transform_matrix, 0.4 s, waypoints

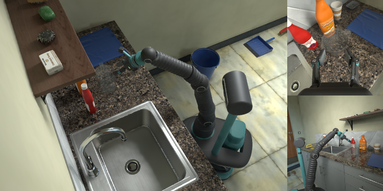R 612 161 1105, 77 7 -64, 5 -100 -5, 58. Camera 130 1019 2213, 21 -54 -82, -95 -32 -3
matrix: 0.639 0.051 0.768 0.612 -0.008 -0.997 0.073 0.161 0.769 -0.053 -0.637 1.105; gripper: 0.058

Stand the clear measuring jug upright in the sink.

matrix: 0.662 -0.083 0.745 0.652 -0.093 -0.995 -0.028 0.111 0.744 -0.051 -0.666 1.087
